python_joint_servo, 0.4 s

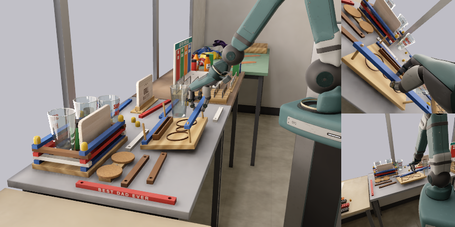R joints 61 8 141 -7 -11, 265 -357 930, -9 -7 -99, 60 -80 1, 7, tips 16 32 124, 15 63 125, 7 45 63. Torso joints 608. Base. Camera 1081 526 1312, -58 -75 -32, -79 61 1
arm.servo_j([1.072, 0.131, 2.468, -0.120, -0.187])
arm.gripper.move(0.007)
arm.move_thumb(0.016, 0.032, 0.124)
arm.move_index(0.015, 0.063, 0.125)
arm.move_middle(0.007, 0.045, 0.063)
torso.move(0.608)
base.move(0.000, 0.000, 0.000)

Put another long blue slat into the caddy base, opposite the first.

arm.servo_j([1.154, 0.150, 2.438, -0.159, -0.137])
arm.gripper.move(0.002)
arm.move_thumb(0.015, 0.032, 0.125)
arm.move_index(0.015, 0.062, 0.126)
arm.move_middle(0.006, 0.044, 0.073)
